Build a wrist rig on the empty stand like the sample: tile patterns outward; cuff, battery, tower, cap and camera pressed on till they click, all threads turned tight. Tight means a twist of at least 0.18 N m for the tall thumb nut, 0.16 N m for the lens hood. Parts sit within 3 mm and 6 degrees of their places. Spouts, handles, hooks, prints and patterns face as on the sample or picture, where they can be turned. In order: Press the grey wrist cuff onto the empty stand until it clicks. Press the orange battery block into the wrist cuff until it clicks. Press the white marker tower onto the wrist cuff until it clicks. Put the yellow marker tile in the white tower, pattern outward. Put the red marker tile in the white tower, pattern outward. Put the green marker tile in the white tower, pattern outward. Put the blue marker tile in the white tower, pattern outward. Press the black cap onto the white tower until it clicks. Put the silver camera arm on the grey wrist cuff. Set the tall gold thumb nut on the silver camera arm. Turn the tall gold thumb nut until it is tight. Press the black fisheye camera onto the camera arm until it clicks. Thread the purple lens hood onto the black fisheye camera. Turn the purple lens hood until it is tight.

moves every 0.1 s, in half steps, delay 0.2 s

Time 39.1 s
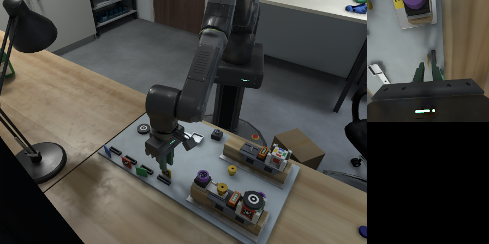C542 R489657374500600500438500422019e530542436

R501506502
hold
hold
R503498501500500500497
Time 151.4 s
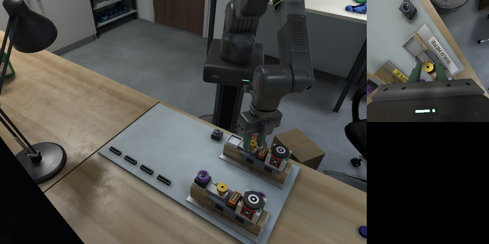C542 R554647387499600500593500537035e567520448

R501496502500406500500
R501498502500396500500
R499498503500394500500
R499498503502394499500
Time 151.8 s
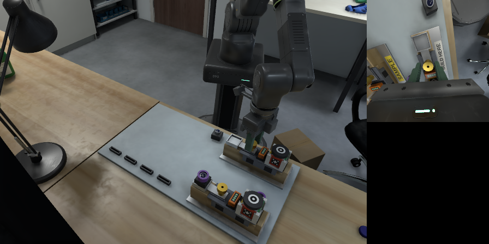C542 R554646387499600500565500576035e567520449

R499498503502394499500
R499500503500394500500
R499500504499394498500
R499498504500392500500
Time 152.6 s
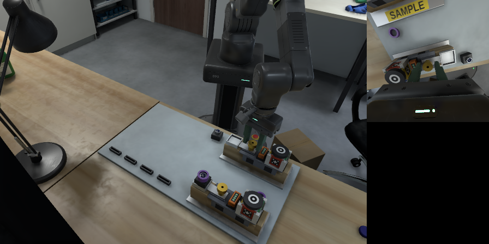C542 R554646387500600500417500555035e566519449

R499500503500394500500
R499498503500394500500
R499498503500394500500
R500498500500394500500
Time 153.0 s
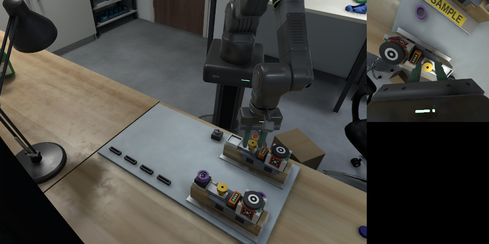C542 R554647387500600500402500480035e566520449

R500498500500394500500
R501498502500394500500
R499500503500398500500
R498500501500416500500
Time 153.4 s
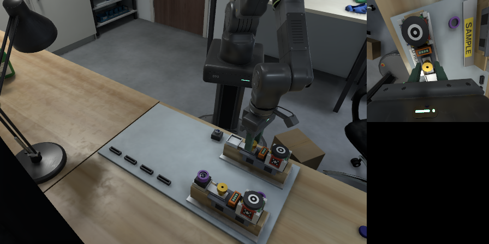C542 R554646387500600500446500416035e566520449

R498498501500440500497
R501498502500468500500
R501498502500488500500
hold
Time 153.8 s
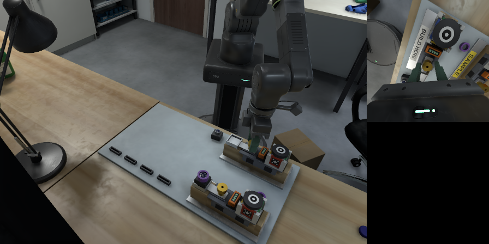C542 R554647387500600500495500400035e566520448

R499498503500500500497
hold
R499498503498502501497
hold
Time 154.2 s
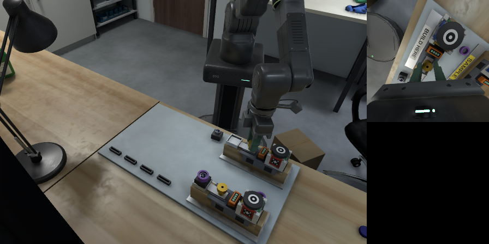C542 R554646387500600501501501400029e566520449

R500498500500500500497
hold
hold
hold
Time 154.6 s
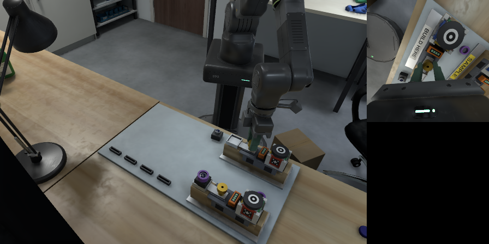C542 R554646387500600500500500400026e566520449

R500500500500522500500
R500500500500548500500
R500500500500574500500
R500502500498594501500
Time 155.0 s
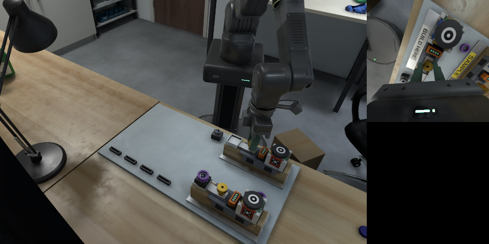C542 R554646387500600500484500401026e566520449

R500502500498604501500
R500502500500606500500
R500502500500606500500
R500502500498604501500
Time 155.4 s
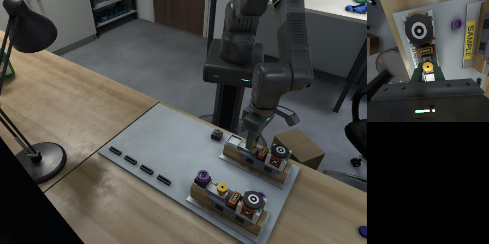C542 R554647387500600501422500437026e566520449

R500502500498586501500
R500500500500562500500
R498500501500534500500
R499500503498514501507
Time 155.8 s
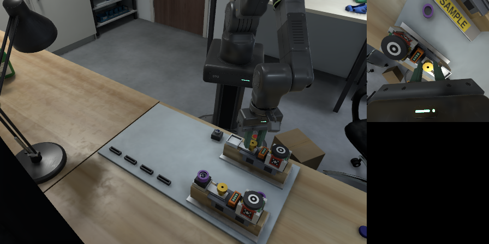C542 R554647387500600501400500494027e566520448

hold
hold
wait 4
R499500503500512500504
R499500503500522500500
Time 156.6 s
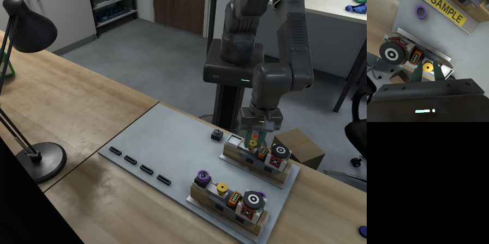C542 R554647387500600500400500500027e566520449

R499500503500526500500
R500500500500524500500
R500500500500516500500
hold
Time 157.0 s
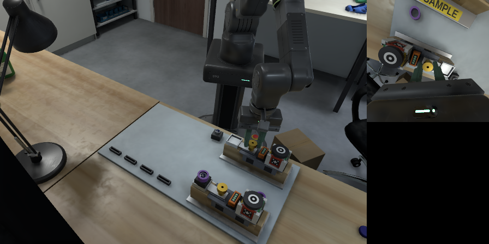C542 R554647387500600500401500517027e566520449

hold
hold
R499500503500500500504
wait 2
R499500503500506500492
R501500502500514500500
R501502502500518500500
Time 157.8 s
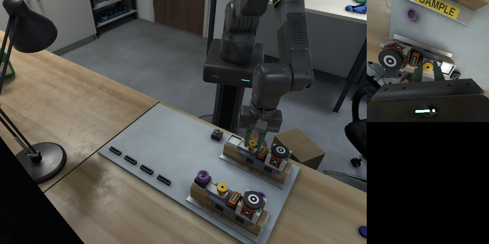C542 R554647387500600500402500519026e566520449

R501502502500516500500
R501502502500512500500
hold
hold
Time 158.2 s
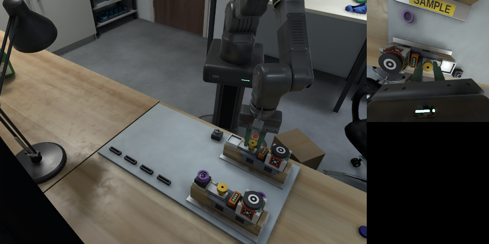C542 R554647387500600500405500530026e566520448

R501502502500508500490
R501502502500516500500
R501502502500518500500
R501502502500518500500
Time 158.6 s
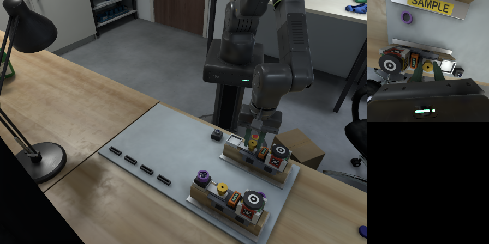C542 R554647387500600500406500533026e566520448

hold
hold
hold
hold
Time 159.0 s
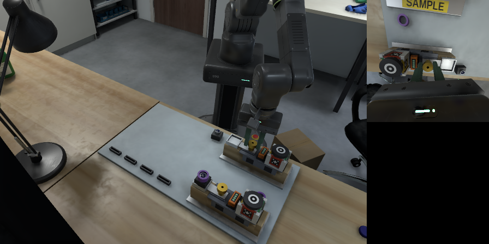C542 R554647387500600500409500541026e567520448

hold
R501502502500504500511
hold
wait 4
R500494500
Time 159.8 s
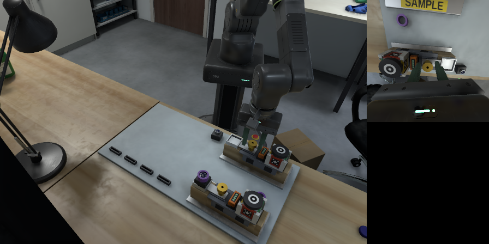C542 R554647387500600501409500542036e566520448

R500484500
R498470505498492501500
R489462517500480500500
R477468532500458500511
R466484546499434498500
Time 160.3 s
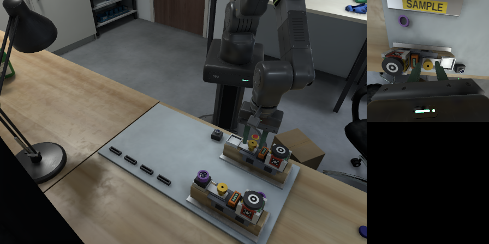C542 R554643388499600500408499538037e566517452

R457502558500416500500
R453514564500410500500
R454524566500406500500
R454532566500404500500
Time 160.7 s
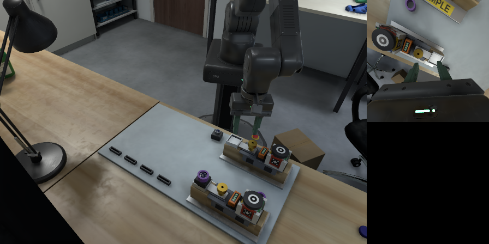C542 R546641398500600500401500488048e561512457

R456536561500410500500
R460540555501420502500
R469538543501440502500
R482528526500464500500
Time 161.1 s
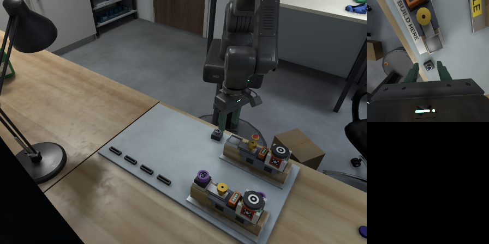C542 R536648411500600500430500428048e556512457

R494514513500484500500
R500504506
R501500502
hold
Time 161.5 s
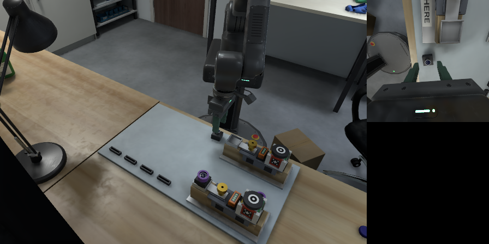C542 R533654416500600500449500414048e554514456

hold
hold
R500506500500498500500
R498514501
R498524501500496500500
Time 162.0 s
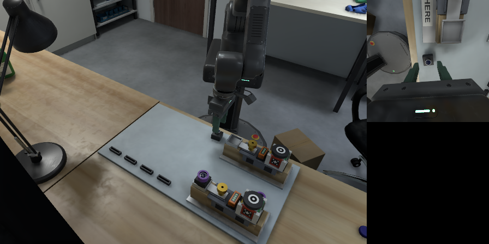C542 R533654416500600500449500414048e554514455

R497532503500496500500
R499532503
R499530503500498500500
R501522502
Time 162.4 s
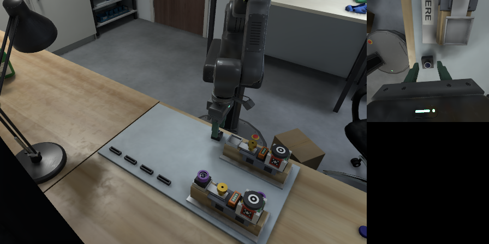C542 R532661416500600500451500413048e553519450

R501514502
hold
hold
R501498502498500501460
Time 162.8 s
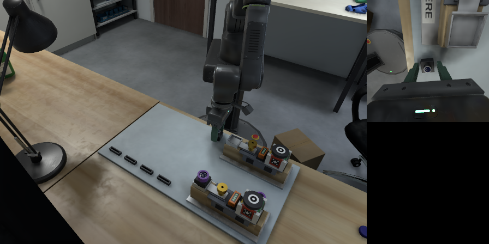C542 R532664416500600501452500412048e553521448

R500500500500500500460
R498500501500500500460
hold
R501498502500500500465
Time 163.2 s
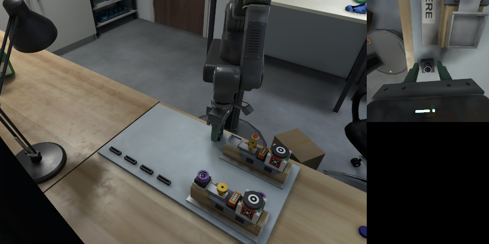C542 R532664416500600500452500412035e553521448

hold
R501498502
hold
hold
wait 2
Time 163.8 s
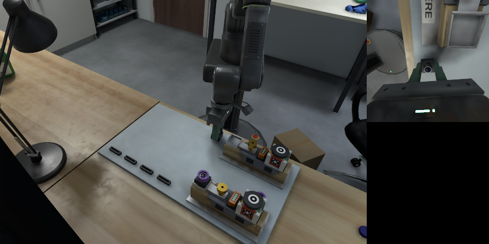C542 R532664416500600500452500412032e553521448

R501490502
R501478502
R501458502
R502444499
R506434487500502500500
R513432472500504500500
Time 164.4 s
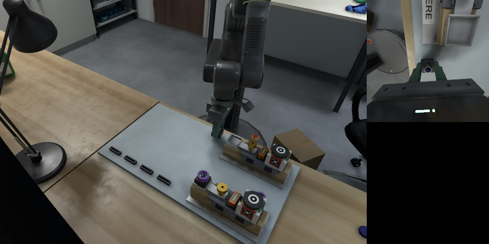C542 R532658416500600500452500412032e553516453

R525438451500508500500
R534450435500510500500
R536470429500510500500
R534490435500510500500
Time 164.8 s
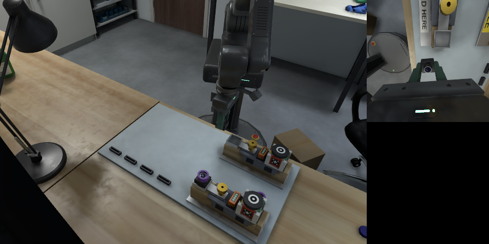C542 R536644408500600500448500414032e557511458

R522504456
R511508479497504499500
R502504495497502499500
hold
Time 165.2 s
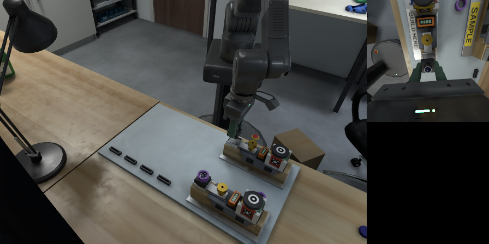C542 R542643396500600501444500417032e560515454

hold
R499506503
R499514503
R499518503
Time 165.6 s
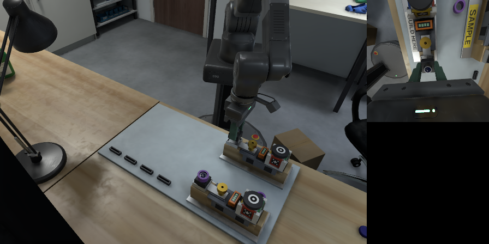C542 R542643395500600500443500418032e560515454

R501520502
R501524502
R499530503
R499526503
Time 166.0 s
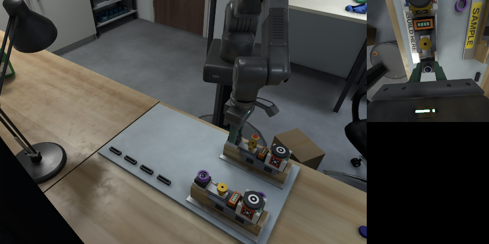C542 R542648395500600500443500418032e560517451

R497530503
hold
hold
R499522503
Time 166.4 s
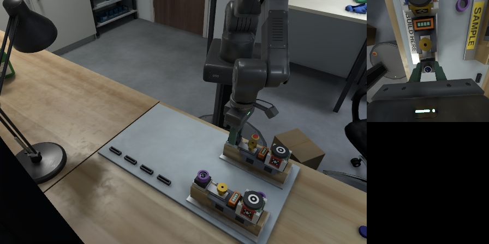C542 R542648395500600500443500418032e560518450

R499514503
R497504503
R497496503
R497494503
hold
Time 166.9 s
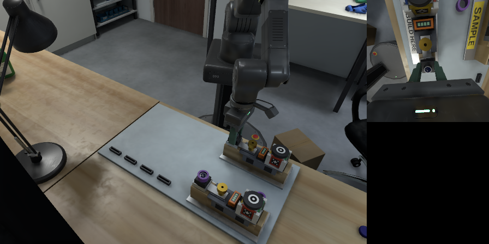C542 R542648395500600500443500418032e560518451

hold
R497494503500500500511
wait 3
R499496503
hold
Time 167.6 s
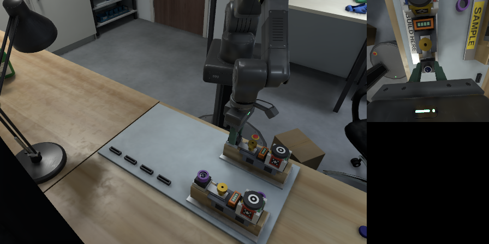C542 R542648395500600500443500418043e560517451

R501494502
R501482502
R502468495500494500500
R507458483500484500500
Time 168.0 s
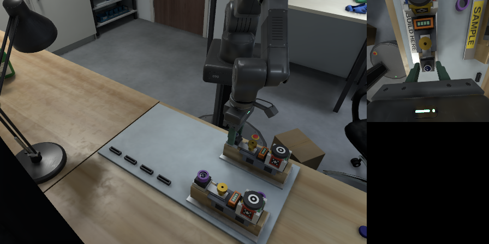C542 R542647395500600500443500418043e560516452

R515460458500462500503
R525476429500436500500
R532498407500416500500
R537516397500408500500
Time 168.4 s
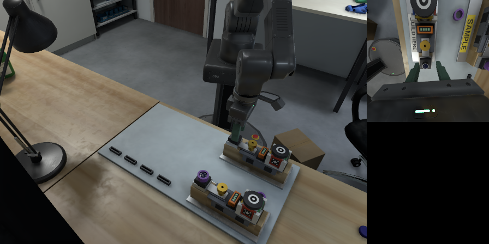C542 R544639389500600500461500408045e562517452

R535534398498408501500
R535552402497410499500
R531562416499420498500
R525564434500436500500
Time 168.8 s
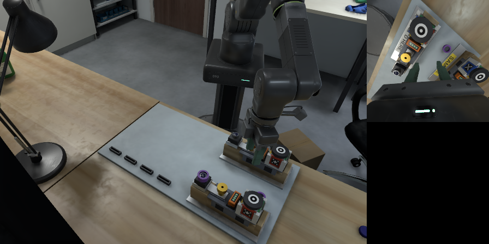C542 R552644367499600501527501404046e566532437

R516554456498458501500
R506536481497480499500
R501518496497494499500
R498506501
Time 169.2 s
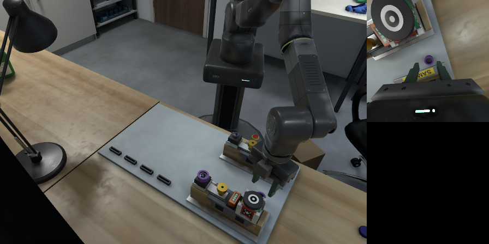C542 R557657354499600501564501423046e568545429

hold
hold
hold
R497506503
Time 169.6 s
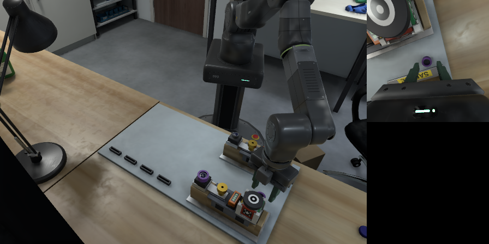C542 R557658353500600500565500424046e568546428

R497514503
R497524503
R497528503
R497524503
R499516503
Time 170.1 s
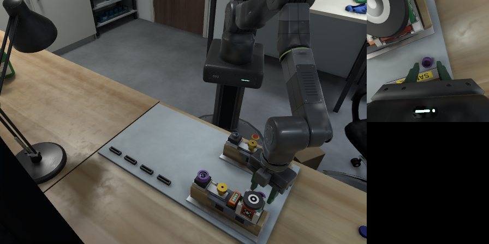C542 R556662354500600500564500424046e568548427

hold
hold
R498498501500500500496
hold
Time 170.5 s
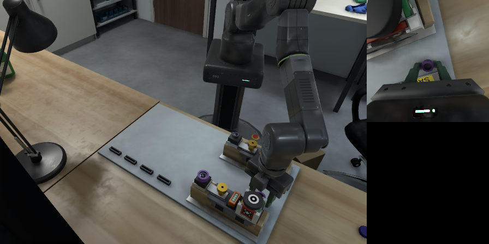C542 R556666354500600500564500423046e568550426

hold
hold
R501498502500500500496
hold
